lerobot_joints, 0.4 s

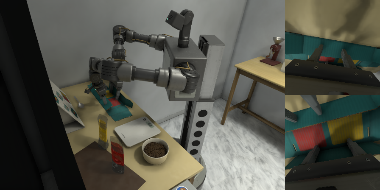R joints 99 18 -111 118 -65 -12 -22, 473 -96 16, 20 11 -97, 49 -87 0, 90. L joints 98 0 -110 74 -66 24 15, 537 -8 32, -14 -17 -97, 48 -87 8, 59. Torso joints 639. Base. Camera 340 1149 808, -5 -84 -54, -100 4 3
{"right_j1.pos": 99.5, "right_j2.pos": 17.6, "right_j3.pos": -110.9, "right_j4.pos": 117.5, "right_j5.pos": -65.0, "right_j6.pos": -12.3, "right_j7.pos": -21.7, "right_grip.pos": 82, "left_j1.pos": 97.9, "left_j2.pos": 0.4, "left_j3.pos": -109.6, "left_j4.pos": 74.0, "left_j5.pos": -65.6, "left_j6.pos": 23.6, "left_j7.pos": 14.8, "left_grip.pos": 54, "t1.pos": 639.4, "forward.pos": 0.0, "left.pos": 0.0, "turn_left.pos": 0.0}

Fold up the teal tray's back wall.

{"right_j1.pos": 98.2, "right_j2.pos": 17.3, "right_j3.pos": -111.5, "right_j4.pos": 116.4, "right_j5.pos": -64.5, "right_j6.pos": -13.5, "right_j7.pos": -21.9, "right_grip.pos": 82, "left_j1.pos": 96.1, "left_j2.pos": 1.0, "left_j3.pos": -109.1, "left_j4.pos": 75.1, "left_j5.pos": -64.2, "left_j6.pos": 21.9, "left_j7.pos": 16.0, "left_grip.pos": 55, "t1.pos": 637.4, "forward.pos": 0.0, "left.pos": 0.0, "turn_left.pos": 0.0}
